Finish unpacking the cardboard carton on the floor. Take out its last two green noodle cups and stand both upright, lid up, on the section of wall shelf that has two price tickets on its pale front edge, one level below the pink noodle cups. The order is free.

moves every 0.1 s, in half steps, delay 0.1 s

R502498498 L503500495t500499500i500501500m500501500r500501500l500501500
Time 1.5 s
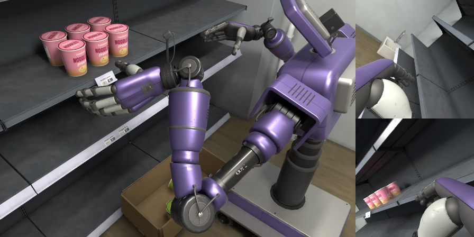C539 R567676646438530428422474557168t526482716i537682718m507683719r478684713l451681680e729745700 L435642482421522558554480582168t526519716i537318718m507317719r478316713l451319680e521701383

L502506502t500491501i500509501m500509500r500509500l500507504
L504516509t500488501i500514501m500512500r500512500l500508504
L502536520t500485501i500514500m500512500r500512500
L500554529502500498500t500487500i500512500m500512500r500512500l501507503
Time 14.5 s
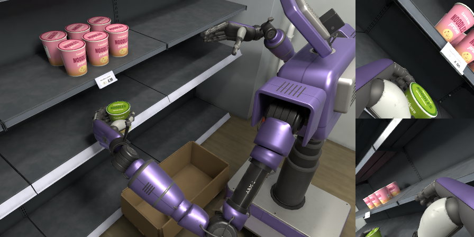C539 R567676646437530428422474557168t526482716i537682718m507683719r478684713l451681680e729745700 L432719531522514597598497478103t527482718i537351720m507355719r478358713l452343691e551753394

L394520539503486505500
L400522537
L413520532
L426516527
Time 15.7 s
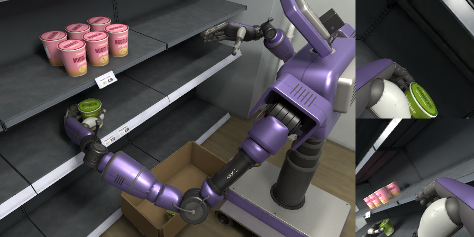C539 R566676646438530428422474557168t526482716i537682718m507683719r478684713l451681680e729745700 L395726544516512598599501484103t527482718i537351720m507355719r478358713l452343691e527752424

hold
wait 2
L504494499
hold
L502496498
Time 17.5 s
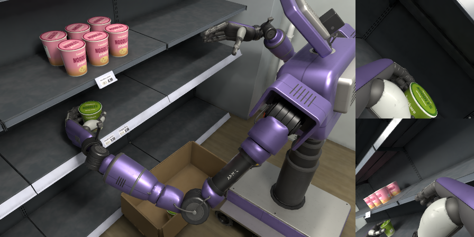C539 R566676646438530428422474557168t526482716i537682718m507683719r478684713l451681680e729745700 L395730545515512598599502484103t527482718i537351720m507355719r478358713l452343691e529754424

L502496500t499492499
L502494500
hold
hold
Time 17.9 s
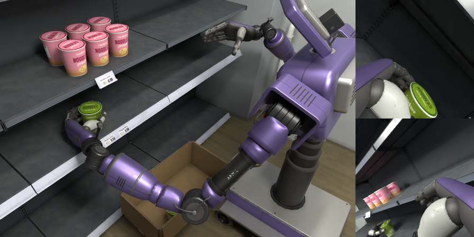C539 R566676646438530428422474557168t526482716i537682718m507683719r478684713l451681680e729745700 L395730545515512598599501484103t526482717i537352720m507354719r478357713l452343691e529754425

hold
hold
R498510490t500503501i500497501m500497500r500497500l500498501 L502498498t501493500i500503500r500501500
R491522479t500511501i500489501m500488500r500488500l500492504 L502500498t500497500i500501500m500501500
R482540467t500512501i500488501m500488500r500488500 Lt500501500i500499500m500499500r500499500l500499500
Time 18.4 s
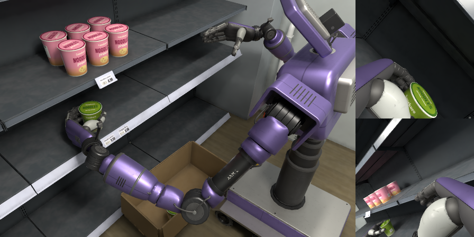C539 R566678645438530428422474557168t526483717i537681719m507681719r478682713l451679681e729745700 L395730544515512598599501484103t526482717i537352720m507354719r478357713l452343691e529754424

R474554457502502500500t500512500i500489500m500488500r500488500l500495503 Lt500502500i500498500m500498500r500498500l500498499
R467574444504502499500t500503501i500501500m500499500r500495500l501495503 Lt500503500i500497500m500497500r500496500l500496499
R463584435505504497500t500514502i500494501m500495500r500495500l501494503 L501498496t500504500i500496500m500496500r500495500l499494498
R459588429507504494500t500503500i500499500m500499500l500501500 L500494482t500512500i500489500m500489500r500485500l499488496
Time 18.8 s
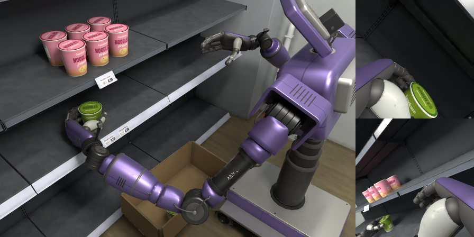C539 R560692635437532429422473557148t526495718i537670720m507670719r478668713l451671685e725754692 L395730544515512598599501484108t526485717i537349720m507352719r478355713l452341690e529754425

R457588428511502493500t500515501i500492501m500495500l500499501 L496492464t500516500i500485500m500484500r500480500l500488495
R457590428512500491500t501522500i500489501m500494500 L492490438i500490500l500492497
R457592430514500489500t500497499i500502499m500499500 L495492417l500498499
R455590430513496487500t500487498i500503498m500501500 L511490397l500503501
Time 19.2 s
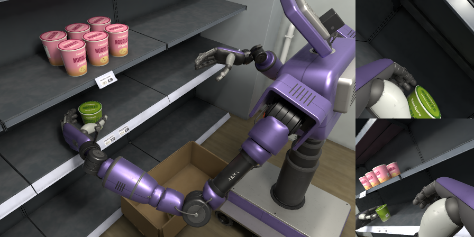C539 R550712620438540432422473556118t527517719i537659721m507663719r478666713l452668686e717766679 L394729535514512598599501485139t526500718i537335720m507336720r478335713l451329685e529753421

R455588430513492487500m500502500 L531490384
R454590433515490484500 L549492382
R454590433515488484500 L560494386l500501501
R454588433515486486500e441488501 L565494389
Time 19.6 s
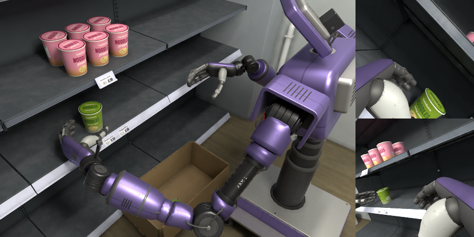C539 R540732605447552433416476548139t527499717i537664719m507665719r478666713l452668686e707770672 L402727511512513598599501488140t526501717i537335720m507335719r478334713l452333686e539753407

R454588435515484486500e438484506 L567494390l500500501
R455588436513480487500 L568494392
R453590437514478489500 L565496397
R451590437514476491500 L556496411e523496476
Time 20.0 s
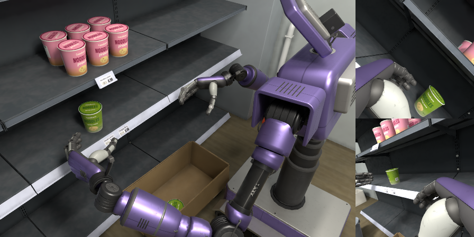C539 R531753590463563432407481532140t527499717i537664719m507665719r478666713l452668686e694767673 L416726488510514599599501489140t526501717i537335720m507335719r478334713l453337688e555755394

R453588437515474493500 L547496426l499495498
R453588437513472493500 L535498445
R455588436513470495500 L526498461
R456588434512470499500 L514498480
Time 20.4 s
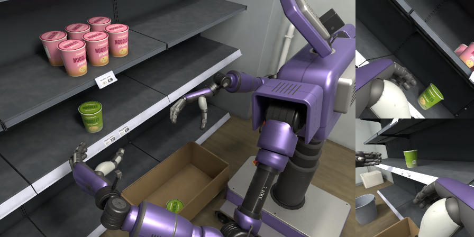C539 R522774576485572432401485506140t527499717i537664719m507665719r478666713l452668686e676760674 L425725473512513598599501488140t526501717i537335720m507335719r478334713l452335688e565756388

R460588431513470501500 L506498492
R458590432511470502500
R453590437509472504500
R448590444507480505500
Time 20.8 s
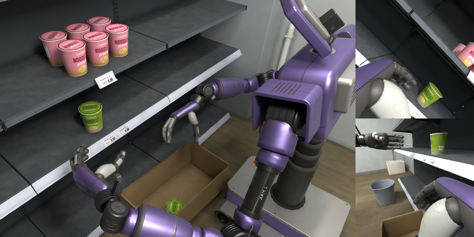C539 R515794560506576435404487476140t527499717i537664719m507665719r478666713l452668686e656752667 L426725471514513598599501485140t526501717i537335720m507335719r478334713l452335688e565756388

R450588450507490505500
R457578456505500505500e453494437
R469566464505506505500e463482465
R478548476506508507500e476482485
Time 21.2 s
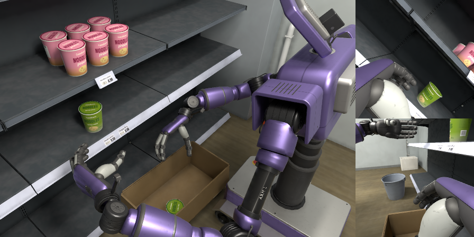C539 R506812549514577438408487463140t527499717i537665719m507665719r478666713l452668686e640750649 L426725471515513598599501485140t526501717i537335720m507335719r478334713l452335688e565756388

R486534485e484488493
R495516495
R498504502
hold
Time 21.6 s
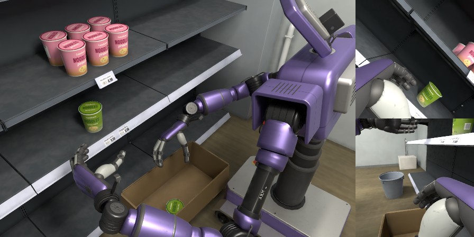C539 R503819546511578439408486465140t527499717i537665719m507665719r478666713l452668686e636747647 L426726471515512598599501485140t526501717i537335720m507335719r478334713l452335688e565756388

hold
hold
hold
R502494500 L502498500
R502492500 L502500500
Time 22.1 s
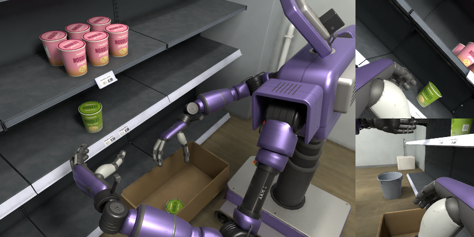C539 R503819546510579439407485466140t527499717i537665719m507665719r478666713l452668686e636747648 L426725471515512598599501484140t526501717i537335720m507335719r478334713l452335688e565756388

hold
hold
hold
R502500500 L502502500
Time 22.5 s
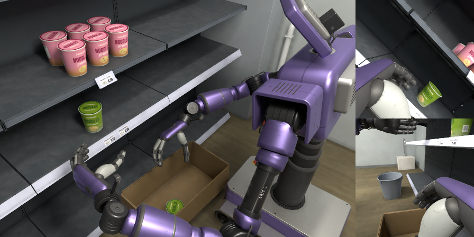C539 R503818546510579439407485466140t527499717i537665719m507665719r478666713l452668686e636747649 L426726472515512598599501484140t526501717i537335720m507335719r478334713l452335688e565756388

R503510497e502530473 L502510500e485512514
R503522497e506554464 L502522500e482530520
R507538496500500498500e507570466 L502536500500500498500e483544522
R504544499e505574466 L500542500e483550522
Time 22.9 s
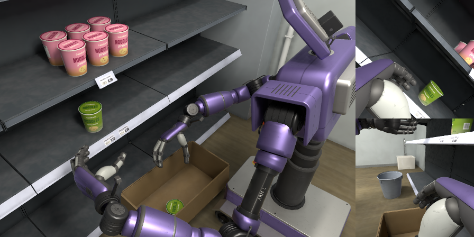C539 R503822546510579439407485466140t527499717i537665719m507665719r478666713l452668686e638752646 L426730472515513598599501485140t526501717i537335720m507335719r478334713l452335688e565759389

R504552499e502574465 L502550500e485554524
R503554497e501568467 L502552500e485552524
R503546497e498560474 L502546500e486548518
R503536497500500500500e496554482 L502536500e484542512
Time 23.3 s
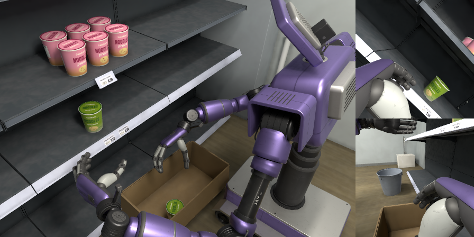C539 R504834546510578439407486466140t527499717i537665719m507665719r478666713l452668686e640768642 L426741472515513598599500485140t526501717i537335720m507335719r478334713l452335688e564771393

R502534498e495552487 L502534500e484540510
R502538498e494552485 L502540500e484542510
R502538500e494552485 L502540500e486542509
R502536500e493552487 L502536500e486542509
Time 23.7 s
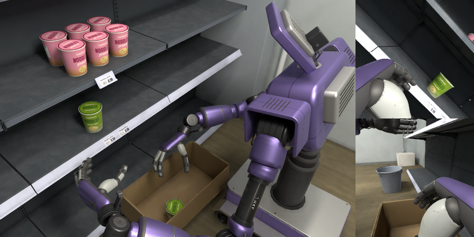C539 R504842546510578439407486466140t527499717i537665719m507665719r478666713l452668686e641780640 L426750472515513598599500484140t526501717i537335720m507335719r478334713l452335688e564780395

R500536498e493552487 L502536500e484542510
R500540500e493554487 L502540500e486542509
R502542500e495554487 L502542498e486544511
R502540500e495554489 L502540498e486544511
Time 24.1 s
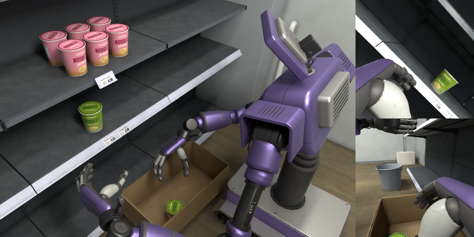C539 R504851546511578439407486466140t527499717i537665719m507665719r478666713l452668686e641792639 L426759472515513598599500484140t526501717i537335720m507335719r478334713l452335688e564790396

R502538500e495554489 L500538500e486544511
R502538500e495554487 L500538500e486542509
R500538500e495552487 L502536500e486542509
R500536500e493552487 L502536500e488542511
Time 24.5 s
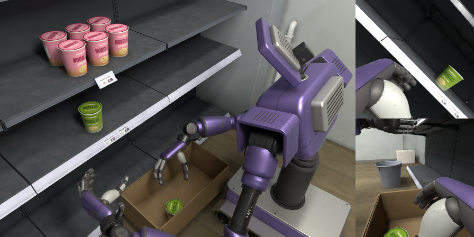C539 R504860546510578439407486466140t527499717i537665719m507665719r478666713l452668686e642805638 L426768472515513598599500484140t526501717i537335720m507335719r478334713l452335688e563800397

R500534500e493552487 L502534500e486544511
R498528500e493552489 L502528500e486542509
R498516500500500502500e493544489 L502516500e483534508
R498502500e493524487 Le484520510
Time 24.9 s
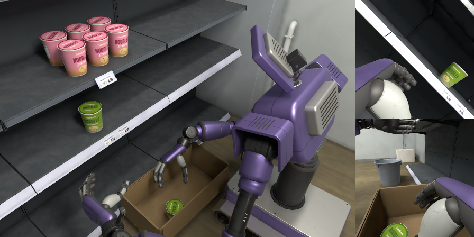C539 R503867546510578438407486466140t527499717i537665719m507665719r478666713l452668686e642817637 L426775472515513598599500485140t526501717i537335720m507335719r478334713l452335688e562809399

Re493504487
L502498500500500502500
hold
R502504500
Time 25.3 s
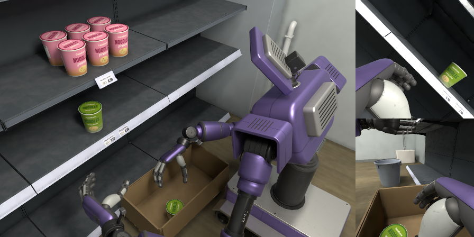C539 R503867546510578439407485466140t527499717i537665719m507665719r478666713l452668686e642820635 L426775472515513598599501485140t526501717i537335720m507335719r478334713l452335688e561812400

hold
R501510494e490494500
R503530485500498500500e485490507
R506552474500496500500e479484509
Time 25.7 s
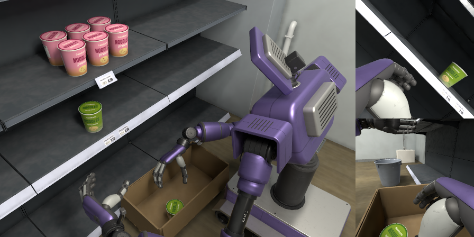C539 R503869545510578439407485466140t527499717i537665719m507665719r478666713l452668686e641820636 L426775472515512598599501485140t526501717i537335720m507335719r478334713l452335688e562812400

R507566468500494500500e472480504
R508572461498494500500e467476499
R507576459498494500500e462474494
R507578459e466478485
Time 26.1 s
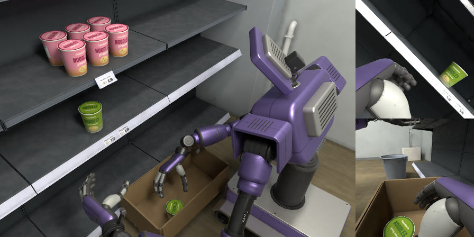C539 R504883537515578439410485460140t527499717i537665719m507665719r478666713l452668686e636815637 L426775472515513598599501485140t526501717i537335720m507335719r478334713l452335688e562812400

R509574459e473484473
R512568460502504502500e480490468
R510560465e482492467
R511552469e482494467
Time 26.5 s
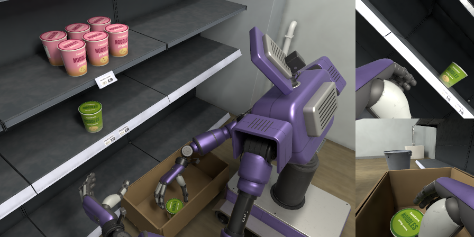C539 R506899528516577438410485458140t527499717i537665719m507665719r478666713l452668686e629811633 L426775472515513598599501485140t526501717i537335720m507335719r478334713l452335688e562812400

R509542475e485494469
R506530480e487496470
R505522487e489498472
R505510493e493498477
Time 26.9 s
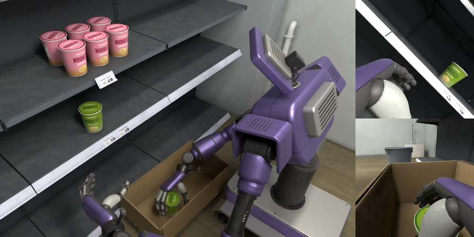C539 R508908523515577439410485459140t527499717i537665719m507665719r478666713l452668686e626809628 L426775472515513598599501485140t526501717i537335720m507335719r478334713l452335688e562812400

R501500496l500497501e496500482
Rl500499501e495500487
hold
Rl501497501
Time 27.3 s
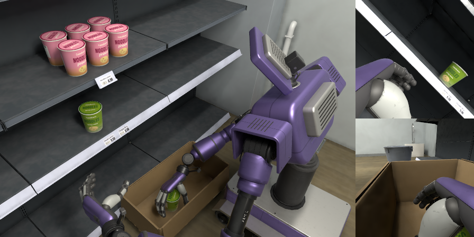C539 R508909523515578439410485459140t527499717i537665719m507665719r478666713l452666687e625809627 L426775472515513598599501485140t526501717i537335720m507335719r478334713l452335688e562812400

R503486505500502502500l500499500
R507470513502504502500l500502499
R507468529507508503500l500502500
R500478547507512505500
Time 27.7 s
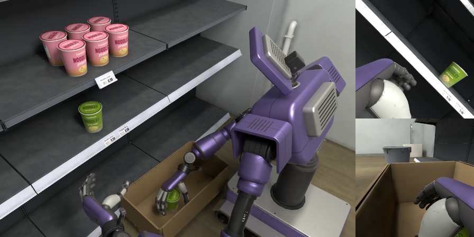C539 R508905525512579440409485462140t527499717i537665719m507665719r478666713l452667687e627809633 L426775472515512598599501484140t526501717i537335720m507335719r478334713l452335688e562812400

R497496558508514506500l500501500
R493508559507514505500l499501499
R490512554507510503500e519512510
R491514549507508503500e521522495
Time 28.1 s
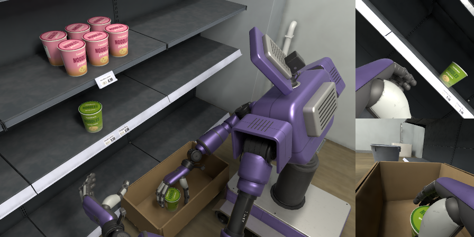C539 R506906537501583444406482472140t527499717i537665719m507665719r478666713l452667687e629805649 L426775472515512598599501484140t526501717i537335720m507335719r478334713l452335688e562812400

R494512536504506501500l500501500
R496510528
R498504517
R500500508
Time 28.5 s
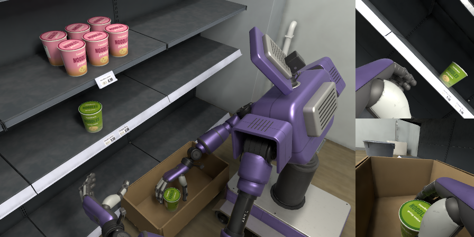C539 R503909544499584446405482474140t527499717i537665719m507665719r478666713l451668687e632807650 L426775472515512598599501485140t526501717i537335720m507335719r478334713l452335688e562812400

R502496500
hold
hold
hold
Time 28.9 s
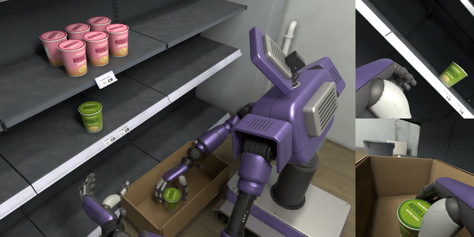C539 R503909545499584446405482474140t527499717i537665719m507665719r478666713l451668687e632808650 L426775472515512598599501485140t526501717i537335720m507335719r478334713l452335688e562812400

hold
R502498500
hold
R504496499
hold
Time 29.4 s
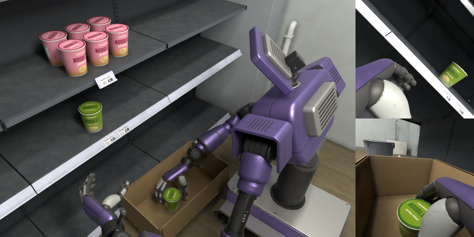C539 R503910545499584446405482474140t527499717i537665719m507665719r478666713l451668687e632808649 L426775472515512598599501485140t526501717i537335720m507335719r478334713l452335688e562812400

hold
Rt500507500i500493500m500495500r500495500
hold
Rt499506500i500493500m500495500r500495500
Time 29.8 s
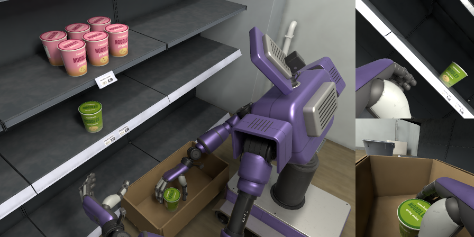C539 R503909545499584446405482474138t527500717i537663719m507664719r478665713l451668687e632808650 L426775472515512598599501485140t526501717i537335720m507335719r478334713l452335688e562812400

Rt499506500i500493500m500495500r500495500
Rt500506500i500493500m500495500r500495500
Rt500506500i500499500m500495500r500495500
Rt500505500m500495500r500495500l500503499
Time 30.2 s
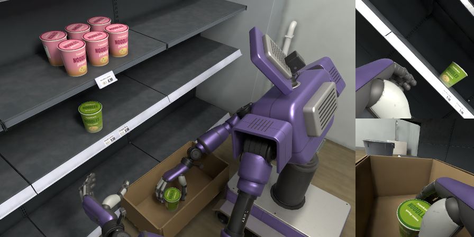C539 R503909545499584446405482474119t526510717i537652719m507657719r478657713l451668687e632808650 L426775472515512598599501485140t526501717i537335720m507335719r478334713l452335688e562812400

Rt500505500m500495500r500495500
Rt500505500m500495500r500495500
Rt500505500m500495500r500495500
Rt500505500m500495500r500495500l500502499
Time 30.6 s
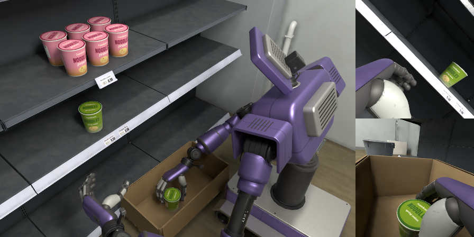C539 R503909545499584446405482474111t526515717i537655719m507650719r478651713l452669686e632808650 L426775472515512598599501485140t526501717i537335720m507335719r478334713l452335688e562812400

Rt500504500m500495500r500495500
Rt500504500m500495500r500495500
Rt500499500m500495500r500495500
Rt500502501i500496501m499500500r500499500l500499501
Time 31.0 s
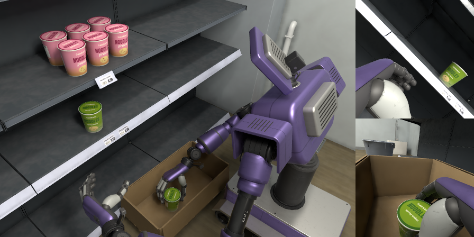C539 R503909545499584446405482474105t526519717i537655719m507646719r478645713l452668686e632808650 L426775472515512598599501485140t526501717i537335720m507335719r478334713l452335688e562812400

Rt500506500i500495501m500500499
Rt500510500i500494501l499500500
Ri500496500m500498500l500496502
Ri500496500m500497500l500488505
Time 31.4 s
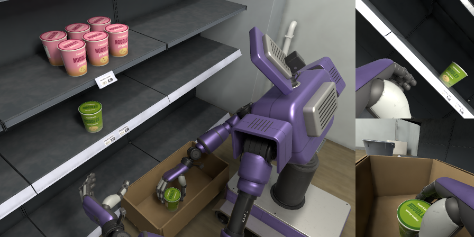C539 R503909545499584446405482474102t527520718i537652720m507646719r478644713l451668686e632808650 L426775472515512598599501485140t526501717i537335720m507335719r478334713l452335688e562812400

Ri500496500l500503499
R502492500i500496500m500497500r500499500l500501500
R502482500t500508500l501500500
R504468499m500497500l500499500
